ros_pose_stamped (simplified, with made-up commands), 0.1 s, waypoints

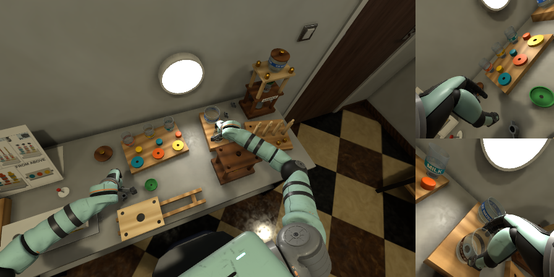R 599 -294 103, 0 0 -100, 98 -18 0, 54, tips 13 6 104, 20 76 106, 6 71 105. L 481 198 163, 0 0 -100, -100 0 0, 22, tips 13 -15 104, 13 -63 105, 5 -36 62. Base. Camera 152 7 965, 44 -24 -87, -36 -93 7
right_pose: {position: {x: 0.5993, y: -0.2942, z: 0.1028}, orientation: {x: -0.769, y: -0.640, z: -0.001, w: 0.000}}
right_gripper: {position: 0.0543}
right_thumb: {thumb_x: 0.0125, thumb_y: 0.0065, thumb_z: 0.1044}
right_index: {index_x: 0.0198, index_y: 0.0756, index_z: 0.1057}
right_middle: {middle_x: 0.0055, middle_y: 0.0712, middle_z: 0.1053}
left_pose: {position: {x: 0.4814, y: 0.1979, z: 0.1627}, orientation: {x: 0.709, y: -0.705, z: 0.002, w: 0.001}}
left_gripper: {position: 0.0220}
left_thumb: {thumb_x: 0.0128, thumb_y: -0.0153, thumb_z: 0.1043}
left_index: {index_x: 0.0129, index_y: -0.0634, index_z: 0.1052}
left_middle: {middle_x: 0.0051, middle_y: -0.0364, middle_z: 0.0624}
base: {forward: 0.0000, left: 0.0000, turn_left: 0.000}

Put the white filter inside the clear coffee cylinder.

right_pose: {position: {x: 0.5993, y: -0.2941, z: 0.1027}, orientation: {x: -0.766, y: -0.643, z: -0.002, w: 0.000}}
right_gripper: {position: 0.0392}
right_thumb: {thumb_x: 0.0125, thumb_y: 0.0099, thumb_z: 0.1044}
right_index: {index_x: 0.0198, index_y: 0.0759, index_z: 0.1057}
right_middle: {middle_x: 0.0055, middle_y: 0.0693, middle_z: 0.1053}
left_pose: {position: {x: 0.4809, y: 0.1971, z: 0.1632}, orientation: {x: 0.709, y: -0.705, z: 0.002, w: 0.001}}
left_gripper: {position: 0.0212}
left_thumb: {thumb_x: 0.0127, thumb_y: -0.0156, thumb_z: 0.1045}
left_index: {index_x: 0.0127, index_y: -0.0626, index_z: 0.1053}
left_middle: {middle_x: 0.0051, middle_y: -0.0365, middle_z: 0.0631}
base: {forward: 0.0003, left: 0.0008, turn_left: -0.001}
